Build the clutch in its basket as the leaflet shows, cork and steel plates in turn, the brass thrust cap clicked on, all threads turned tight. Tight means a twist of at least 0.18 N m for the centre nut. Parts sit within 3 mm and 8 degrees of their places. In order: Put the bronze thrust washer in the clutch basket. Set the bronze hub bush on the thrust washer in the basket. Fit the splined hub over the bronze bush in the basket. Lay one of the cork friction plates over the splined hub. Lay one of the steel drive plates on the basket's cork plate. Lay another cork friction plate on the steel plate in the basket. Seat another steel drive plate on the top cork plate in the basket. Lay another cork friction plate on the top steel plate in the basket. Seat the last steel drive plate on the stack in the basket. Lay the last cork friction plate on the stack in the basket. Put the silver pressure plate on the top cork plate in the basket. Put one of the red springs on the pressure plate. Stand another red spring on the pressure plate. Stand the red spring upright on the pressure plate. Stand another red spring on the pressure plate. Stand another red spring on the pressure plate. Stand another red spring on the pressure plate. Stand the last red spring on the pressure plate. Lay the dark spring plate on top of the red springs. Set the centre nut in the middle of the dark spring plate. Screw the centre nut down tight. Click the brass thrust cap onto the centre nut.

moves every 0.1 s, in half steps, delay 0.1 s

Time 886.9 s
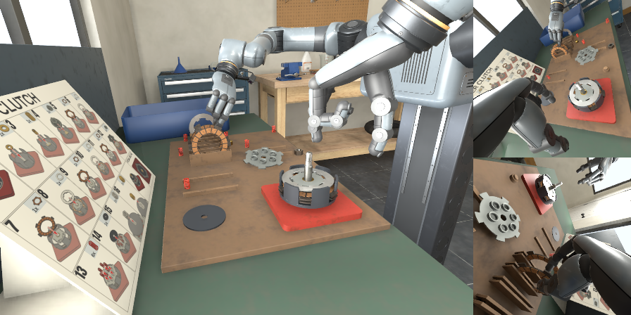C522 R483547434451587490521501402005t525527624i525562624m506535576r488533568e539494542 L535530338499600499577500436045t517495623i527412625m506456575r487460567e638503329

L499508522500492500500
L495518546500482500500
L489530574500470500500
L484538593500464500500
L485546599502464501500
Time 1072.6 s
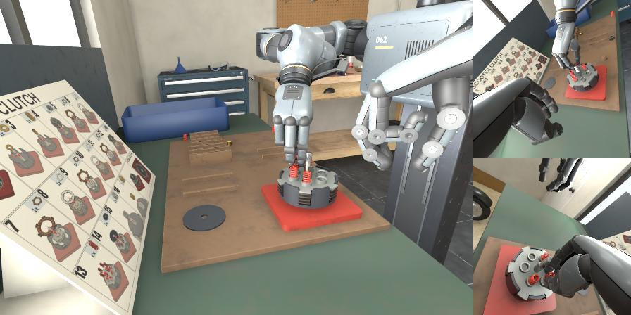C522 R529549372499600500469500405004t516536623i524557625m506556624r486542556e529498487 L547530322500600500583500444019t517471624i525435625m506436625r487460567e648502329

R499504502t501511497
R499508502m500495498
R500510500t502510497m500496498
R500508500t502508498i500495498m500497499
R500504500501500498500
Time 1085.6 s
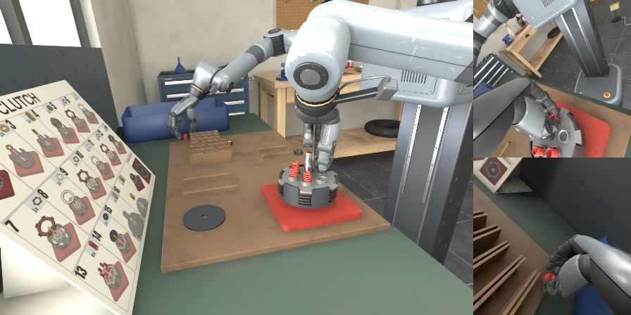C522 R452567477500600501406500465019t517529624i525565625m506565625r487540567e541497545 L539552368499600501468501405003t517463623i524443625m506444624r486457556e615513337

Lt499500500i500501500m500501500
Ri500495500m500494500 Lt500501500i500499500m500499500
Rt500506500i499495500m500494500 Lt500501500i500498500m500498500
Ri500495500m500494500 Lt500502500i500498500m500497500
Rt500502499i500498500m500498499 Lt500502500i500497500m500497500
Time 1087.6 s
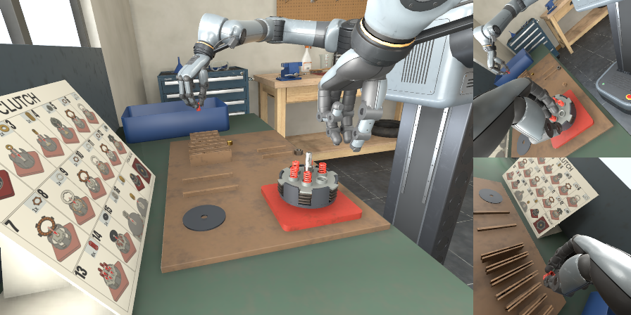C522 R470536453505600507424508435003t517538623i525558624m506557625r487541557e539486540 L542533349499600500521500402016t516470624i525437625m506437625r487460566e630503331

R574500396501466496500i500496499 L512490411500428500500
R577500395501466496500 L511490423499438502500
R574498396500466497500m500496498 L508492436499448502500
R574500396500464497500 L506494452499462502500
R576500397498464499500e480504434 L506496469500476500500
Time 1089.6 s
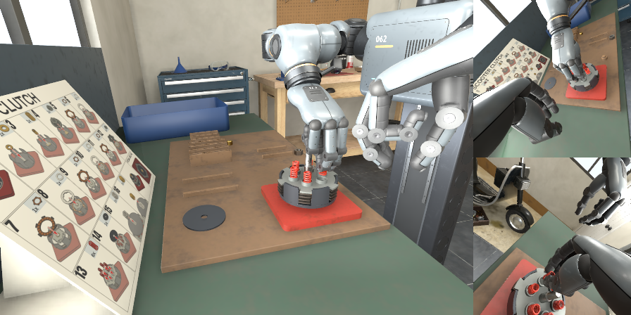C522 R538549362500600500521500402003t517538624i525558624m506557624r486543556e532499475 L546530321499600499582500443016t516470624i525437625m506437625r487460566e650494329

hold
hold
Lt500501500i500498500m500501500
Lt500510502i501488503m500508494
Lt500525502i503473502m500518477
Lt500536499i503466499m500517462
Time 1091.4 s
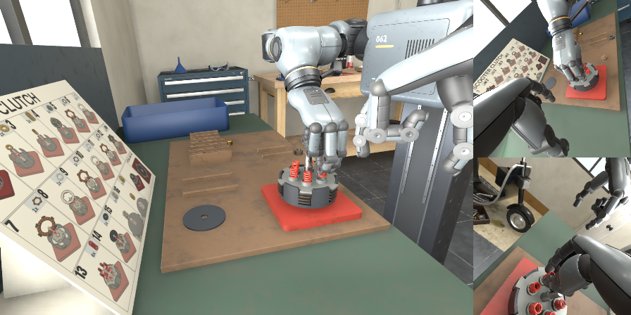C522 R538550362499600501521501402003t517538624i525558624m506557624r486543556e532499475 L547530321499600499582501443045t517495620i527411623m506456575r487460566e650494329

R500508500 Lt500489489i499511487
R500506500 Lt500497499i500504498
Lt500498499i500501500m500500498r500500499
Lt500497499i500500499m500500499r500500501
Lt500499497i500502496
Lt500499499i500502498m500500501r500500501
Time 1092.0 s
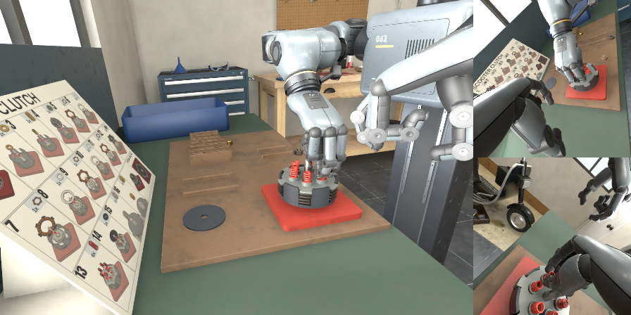C522 R538551362499600500521501402003t517538624i525558624m506557624r486543556e532500475 L547530321499600499582501443026t517482609i527424610m506456574r487460566e650494329

Lt500499499i500503499
Rt500509497i500495498m500496498 Lt500497499i500503499m500499500r500500499
Rt500503499i500498499m500499499 Lt500499500i500501500m500499500
Rt500499500i500501500m500501500 Lt500494499i499506499m500500498r500500498
Rt500499500m500501500 Lt500500501i500500501m500501500r500500501
Rt500498500i500502500m500502500 Lt500501500r500500501
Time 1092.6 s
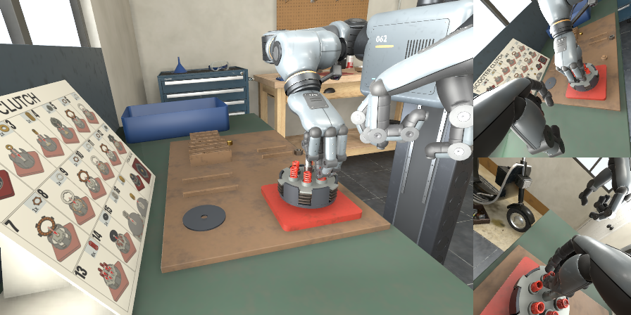C522 R538551362499600500521501402006t517536624i525559624m506558625r486543556e532500475 L547530321499600499582501443019t517478607i526429608m506456574r487460566e649494329

Rt500498500i500503500m500502500 Lm500500501
Rt500495500i500505500m500505500r500499502 Li500499500
Rr500498506
Ri500501500r500497506
Rr500498507
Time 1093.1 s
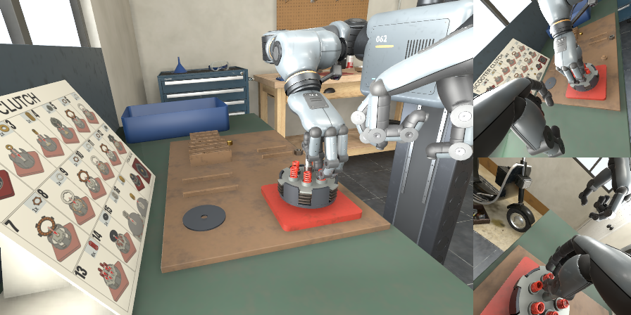C522 R538551362499600500521501402016t516531624i525564624m506563625r487541560e532500475 L547530321499600499582501443022t517480607i526427609m506456575r487460567e650494329

Rr500499505
Rr500500504
hold
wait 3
R500496500 L498502503
R500476500 L482512511500494500500
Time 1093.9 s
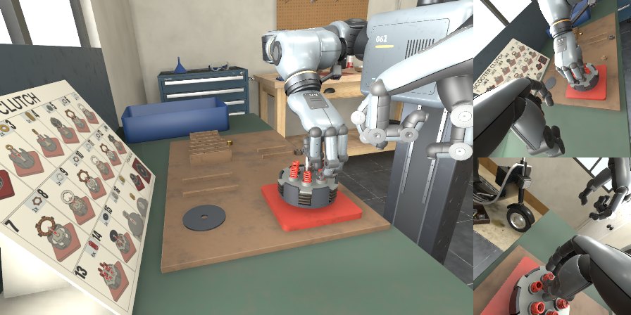C522 R538551362499600500521501402016t516530624i525563624m506563625r487540566e532500475 L547530321499600499582501443022t517481607i526427609m506456575r487460567e650494329

R498452503e498472503 L462524524500488500500
R495434514 L437538540500484500500
R487434530500496500500 L417550550499480502500
R472466564500492500500 L406556557499476502500
R459506594499490502500 L404558560499474502500
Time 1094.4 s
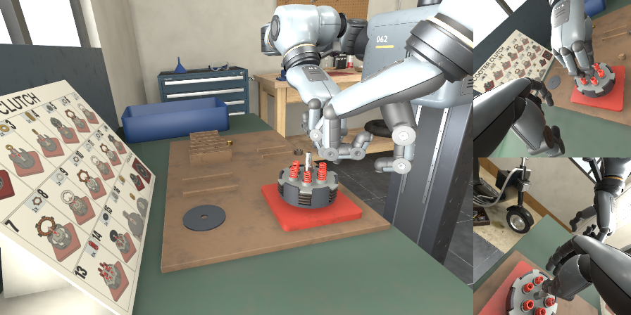C522 R537539365499600500523500403016t517530624i525563624m506563625r487540566e531494478 L534538329500600500588500453022t517481607i526427609m506456575r487460567e641501329

R451524611499490502500e483514602 L404558560499474502500e428534516
R450528612500488503500e491510601 L404558560500474503500e426534522
R451528611502488501500e497512596 L406558557500474503500e418532528
R454528610500488500500e504516594 L406558557499476502500e418538538
R452528609500488500500e511512591 L408556555499476502500e418536545
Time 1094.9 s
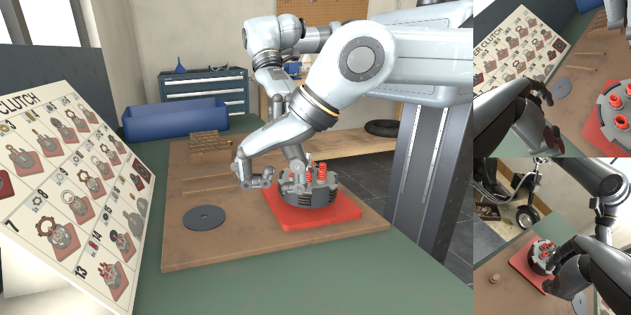C522 R524543393497600499532500405016t517530624i525563624m506563625r487540566e527497504 L508554344500600500597500475022t517481607i526427609m506456575r487460567e620510334

R451528611502488501500 L414552553499476502500e425530549
R451528614500488503500 L434540540499482504500
R452528612500488503500 L456526525499488504500
R454528610502488501500 L480512510499494502500
R452526609500488500500
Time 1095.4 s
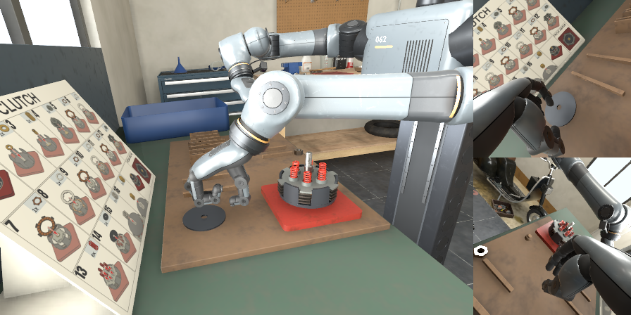C522 R510550422495600497542499409016t517530624i525563624m506563625r487540566e532500527 L489566356500600500600500492022t517481607i526427609m506456575r487460567e603517345

R451528611500488500500e528496556
R451528611500488503500e526494548
R453526605500488503500e522496537
R457524596502490501500
R466518575502492501500
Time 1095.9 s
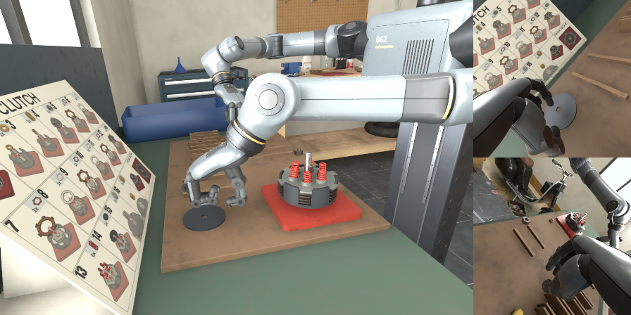C522 R499557448494600495551499414016t517530624i525563624m506563625r487540566e539500541 L488566356500600500600500493022t517481607i526427609m506456575r487460567e602517346

R478512549
R490506523500498500500
hold
hold
hold
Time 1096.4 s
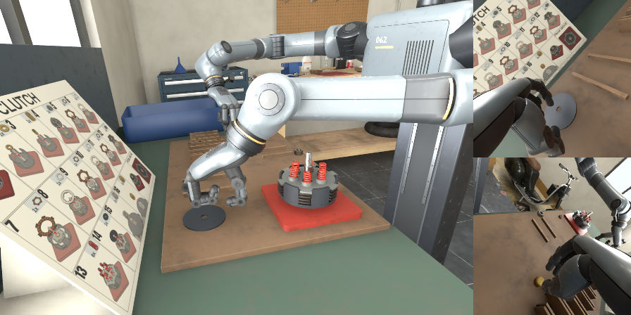C522 R492560463494600495555499417016t517530624i525563624m506563625r487540566e541501545 L488566356500600500600500493022t517481607i526427609m506456575r487460567e602518346

hold
L500500500
hold
R503500500
hold
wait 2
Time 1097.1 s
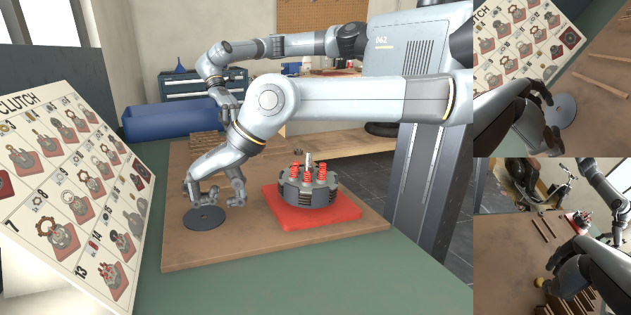C522 R492560463493600495555500417016t517530624i525563624m506563625r487540566e541500545 L488566356500600500600500493022t517481607i526427609m506456575r487460567e602518346

L500516500
L502530501
L503534500
L501526498
R500498500 L500518500
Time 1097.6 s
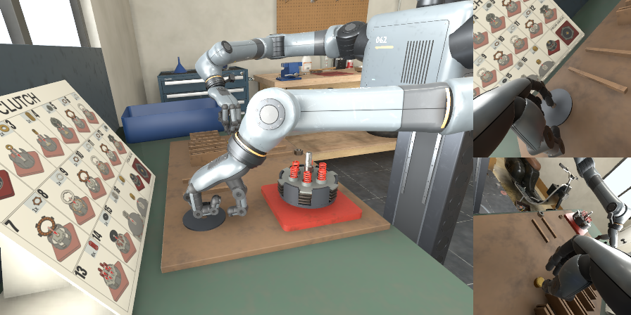C522 R492560463493600495555500417016t517530624i525563624m506563625r487540566e541500545 L488572356500600500600500493022t517481607i526427609m506456575r487460567e602520346

L499512502
L500506500
hold
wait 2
Lt500497500
Lt500495500
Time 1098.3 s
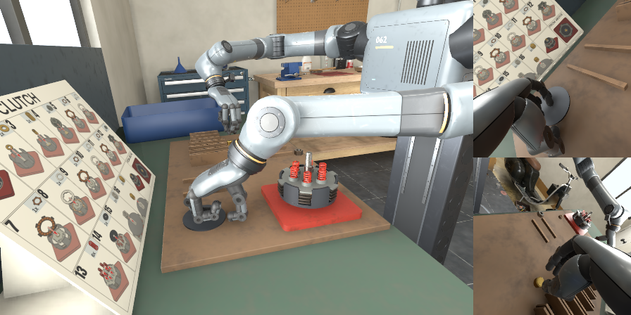C522 R492560463493600495555500417016t517530624i525563624m506563625r487540566e541500545 L488574356499600500600501493023t517481607i526427609m506456575r487460567e602521347

hold
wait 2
Lt500499500
Lt500502500i500502500
Lt500498499i499506498m500500498r500500498
Lt501492497i499511496m500500497r500500497
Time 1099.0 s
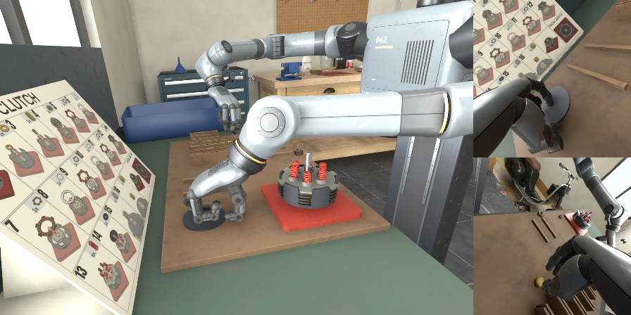C522 R492560463493600495555500417016t517530624i525563624m506563625r487540566e541500545 L488574356499600500600501493018t517476607i526427609m506456575r487460567e602521347

Lt501487496i499514494m500500497r500500497
Lm500500497r500500497
Lt502486496i499514495m500500497r500500497
Lm500500497r500500497
Li499515494m500500497r500500497
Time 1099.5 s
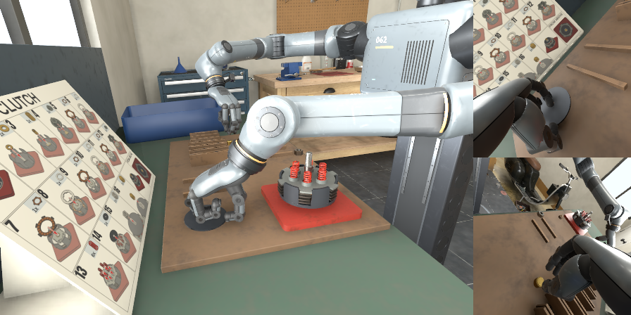C522 R492560463493600495555500417016t517530624i525563624m506563625r487540566e541500545 L488574356500600499600500493016t516475607i526429609m506456570r487460562e602521347

L500502500t503486495m500500497r500500497
hold
Lm500500497r500499498
hold
L500496500
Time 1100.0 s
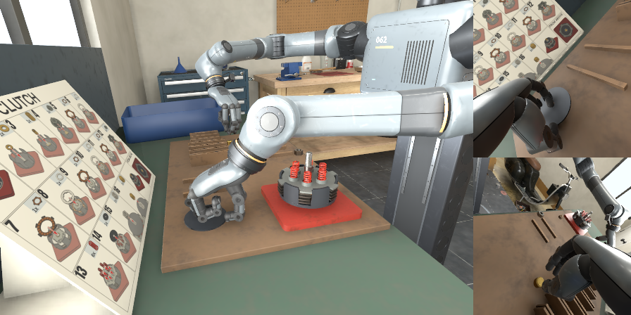C522 R492560463493600495555500417016t517530624i525563624m506563625r487540566e541500545 L488574356500600499600500493015t516475608i526429609m506456565r487459558e602521347

L500486503m500499498r500499499
L501466508
L503452522t503488495i499513494r500499499
L508466559502498501500t503490495i499511495r500499499
L513490595500496500500t503488495i499513494e496502505
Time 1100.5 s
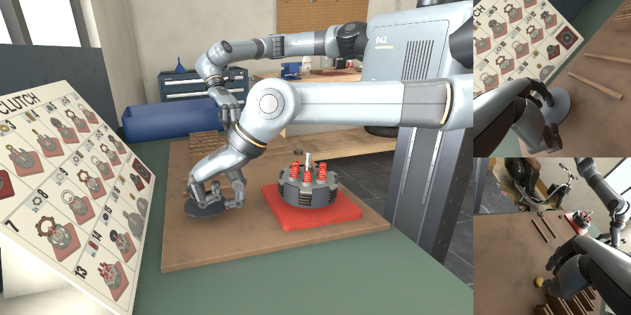C522 R492560462493600495555500417016t517530624i525563624m506563625r487540566e541500545 L489567359499600500600501493016t516475608i526430609m506455563r486458557e602519346

L515504612500496500500t503486495i499514494
L514504611t503486494i499515493
L513512592500498500500t503485494
L509514567500498500500
L506520535
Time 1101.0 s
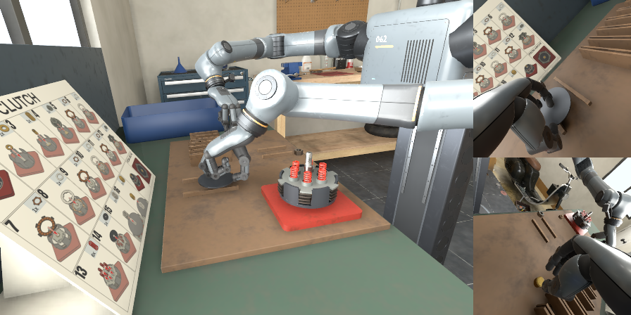C522 R492560463494600495555500417016t517530624i525563624m506563625r487540566e541500544 L492569386499600499600501496016t516475608i526430609m506455563r486457556e600522349

L502520511
L500512500
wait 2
L500506500t503488496i499512495
Lt501496499i500504499
Lt500501500i500499500
Lt500502500i500498500
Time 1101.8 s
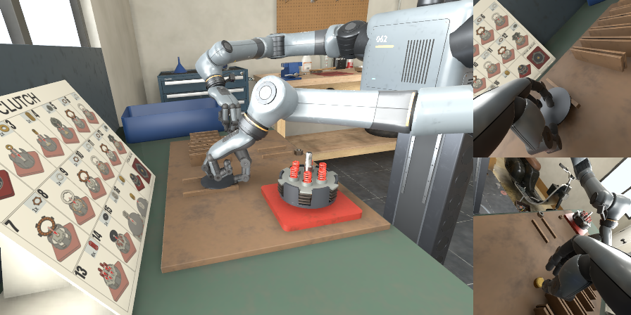C522 R492560463493600495555500417016t517530624i525563624m506563625r487540566e541500544 L492571389499600500600501497016t516475608i526430609m506455563r486457556e599525351

Lt500503500i500497500
Li500496501
Lt500502500
Li500497501
L501500498i500497501
L498480499501498498500i500497501
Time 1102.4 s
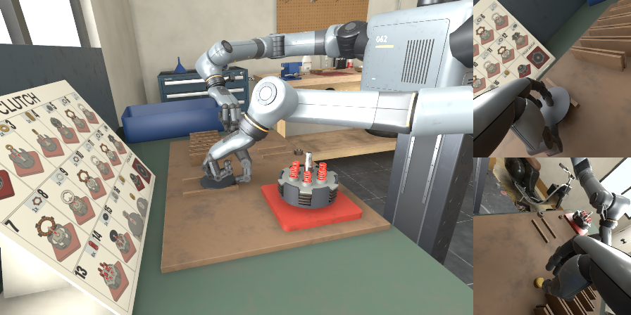C522 R492560463493600495555500417016t517530624i525563624m506563625r487540566e541500544 L492572389499600500600501496020t516478607i526428609m506455563r486457556e600525351

L493460500501494498500i500497501
L482462504500482500500t501501500i500501500m500501503r500501502
L474478505498472499500t501502500m500500506r500501505
L474490505498474499500m500500506r500500506
L480494503500482500500t501501500m500500506r500501505
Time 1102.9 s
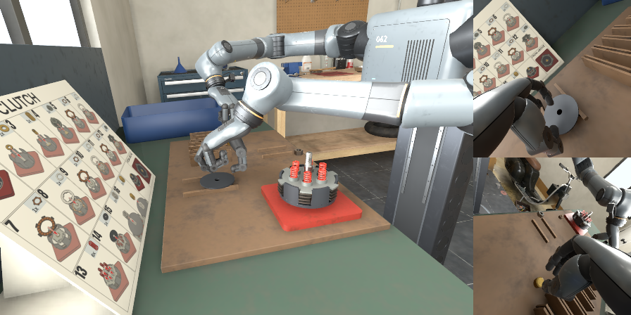C522 R492560463493600495555500417016t517530624i525563624m506563625r487540566e541500545 L489565390500600500600500509022t516479607i526426610m506456566r487458558e596523353

L492498501500490500500m500500505r500501505
Lm500501505
Lr500501503
hold
L500500500t500503500i500498499
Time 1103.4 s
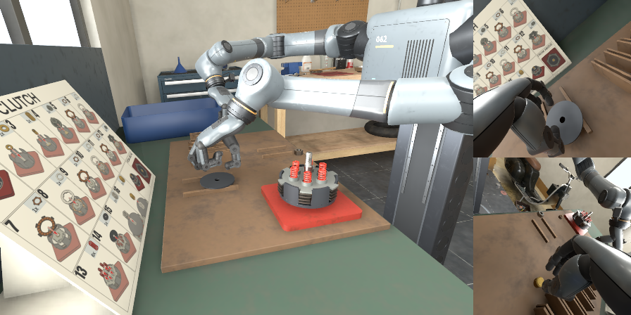C522 R492560463493600495555500417016t517530624i525563624m506563625r487540566e541500545 L486564390500600500598500517022t517480607i526426609m506456574r487459566e593522356

Lt500509505i501492504
Lt500513512i501487512
Lt500515515i501485515
Lt500517511i501484510
Lt500514505i501491504
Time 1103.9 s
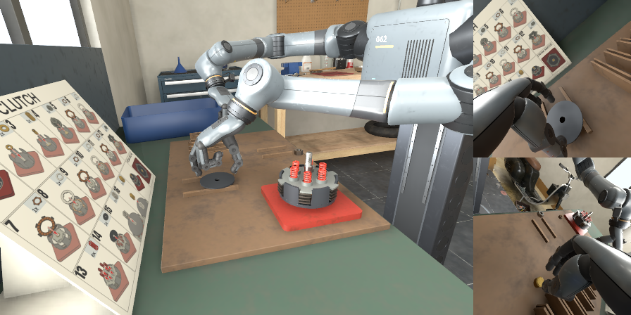C522 R492560463493600495555500417016t517530624i525563624m506563625r487540566e541500545 L486564390500600500598500517046t517496621i528410623m506456575r487460566e593522356

Li501493501
hold
L500502500
L499510502
L499520504499502502500e500502500
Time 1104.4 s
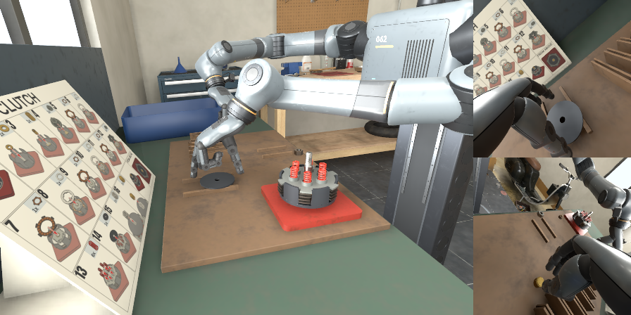C522 R492560463493600495555500417016t517530624i525563624m506563625r487540566e541500544 L486565390500600500598500517062t517507624i528400625m506456575r487460566e593522356

L500524503
L500520500
L500512500
hold
L502500501
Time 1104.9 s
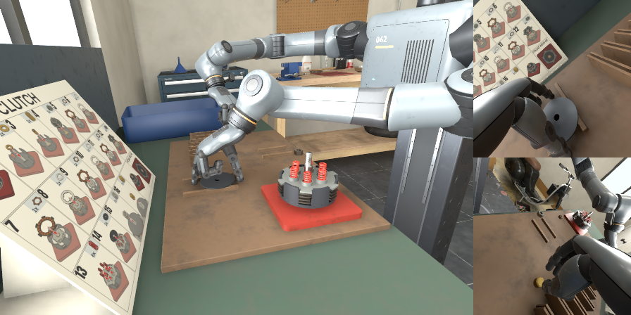C522 R492560463493600495555500417016t517530624i525563624m506563625r487540566e541500545 L486569390500600499599501516062t517507624i528400625m506456575r487460566e593524356

hold
Lt500498500i500502500
Lt500492500i499507500
Lt500489497i499511498
Li499507498
Lt500498501i500502501
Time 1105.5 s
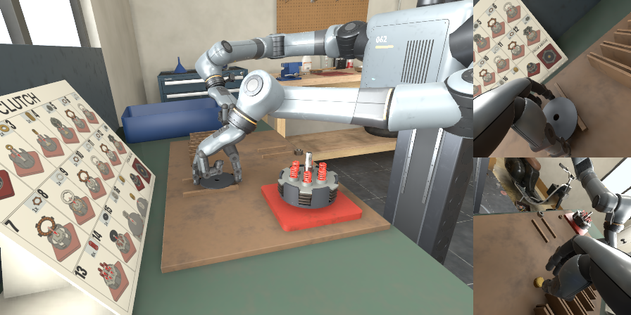C522 R492560463493600495555500417016t517530624i525563624m506563625r487540566e541500545 L486569391500600499599501517053t517501624i528406625m506456575r487460566e593524356

Lt501493503i500508503m500500497r500500497
L500494500t501488504i499515503
L500474500t501487502m500500497r500500497
L504448498t501484500i499515500m500500497r500500497
L521422489500504500500m500500497r500500497
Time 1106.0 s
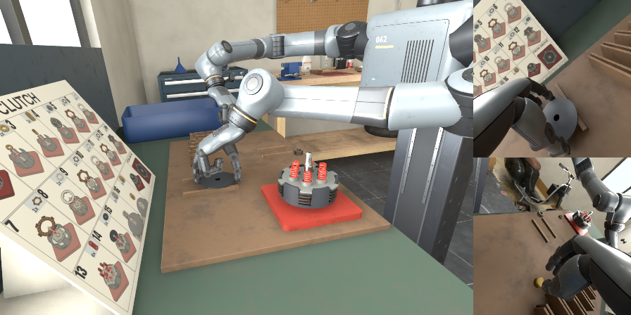C522 R492560463493600495555500417016t517530624i525563624m506563625r487540566e541500545 L486568391500600500599500517052t516500624i528408626m506456572r487460563e593523356

L541406476500506500500t502484500m500500497r500500497
L558400466501510498500m500500497r500500497e540460447
L570408460500514497500e551458443
L585436451500526497500m500500497r500499498e573468437
L598468444500536497500
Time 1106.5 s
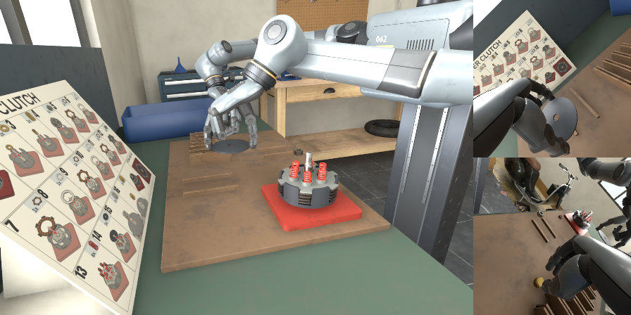C522 R492560463494600495555500417016t517530624i525563624m506563625r487540566e541500544 L497544384499600500600501509051t516499624i528407625m506456567r487460559e601514345

L604490439500538497500
L607498438501534498500m500499498r500499499
L600500445501528498500
L585502454501524498500
L555510471501516498500
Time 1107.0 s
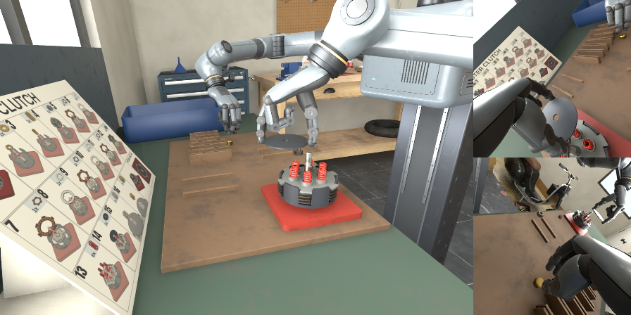C522 R492560462494600495555500417016t517530624i525563624m506563625r487540566e541500544 L524540369499600500598501479051t516499624i528407625m506455564r487458557e631509331

L524518485
L505516496
L501506498500500497500
hold
hold
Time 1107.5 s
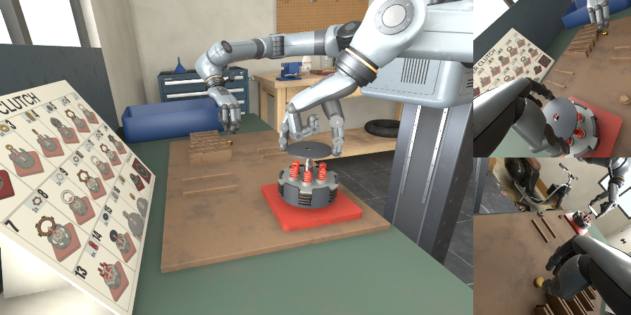C522 R492560462494600495555500417016t517530624i525563624m506563625r487540566e541500544 L531543365500600500596500472052t516499624i528407625m506455564r487458557e639507330

L500500500t503485501r500499499
Rt500497500i500503500m500502500
Rt500493500i501507500m500507500 L500504500499500502500
Rt500493500 L502506501
L502508501
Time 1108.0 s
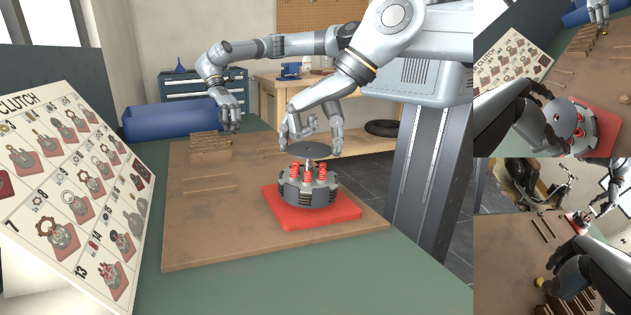C522 R492560463493600495555500417022t516528624i525566624m506566625r487540566e541500545 L531543365499600500596500472052t517500624i528407625m506455564r486457556e639508330

L500508500
L500508500
L500508500
hold
hold
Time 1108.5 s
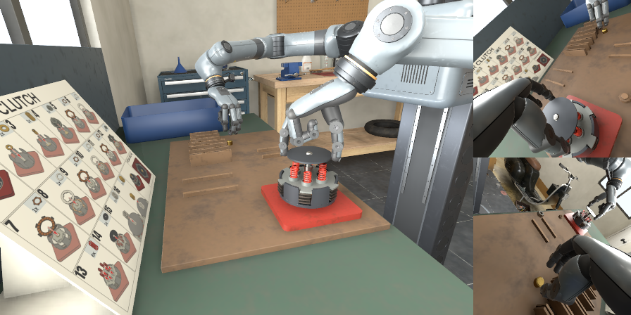C522 R492560463493600495555500417031t516523624i526570624m506570625r487540566e541500545 L531545365499600499596501472052t517500624i528407625m506455564r486457556e640508330

hold
L502510501
L503522500
L501524498
L500518500500500503500
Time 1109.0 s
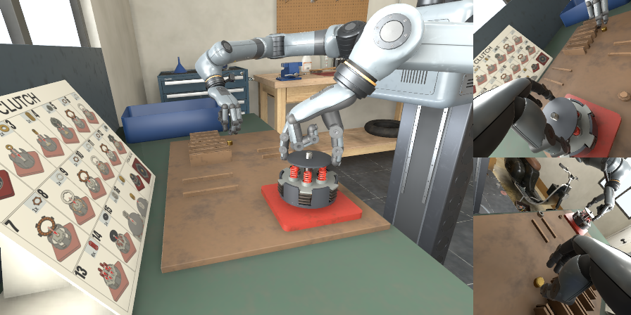C522 R492560463493600495555500417031t516523624i526570624m506570625r487540566e541500545 L532548365499600499596501472052t517499624i528407625m506455564r486457556e640509330

hold
L502502501500500500500
hold
hold
Lt501492501i499508501
